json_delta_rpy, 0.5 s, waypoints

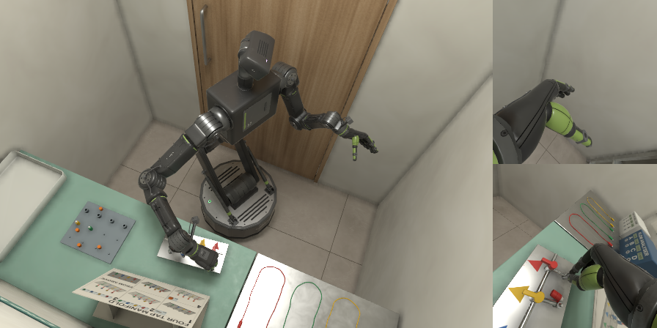R 393 -525 63, -1 -1 -100, 89 47 -1, 0, tips 15 40 125, 17 52 126, 7 43 74, -10 40 65, -21 40 59. L 522 278 184, 82 -30 -49, -29 -95 9, 96, tips 15 12 123, 21 -106 124, 4 -106 125, -13 -107 122, -28 -104 102. Base. Camera 757 -723 1542, -35 36 -86, 68 73 3

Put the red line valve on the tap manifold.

{"right": {"position": {"x": 0.2, "y": -0.1, "z": 0.3}, "rotation": {"roll": 0.1, "pitch": -0.1, "yaw": -54.9}, "thumb": {"thumb_x": 0.0, "thumb_y": 4.9, "thumb_z": -1.7}, "index": {"index_x": 1.2, "index_y": -5.8, "index_z": -1.9}, "middle": {"middle_x": 0.0, "middle_y": 0.0, "middle_z": -4.4}, "ring": {"ring_x": 0.0, "ring_y": 1.0, "ring_z": -4.2}, "little": {"little_x": 0.0, "little_y": 0.0, "little_z": -3.0}}, "left": {"position": {"x": 0.2, "y": 0.2, "z": -0.2}}}
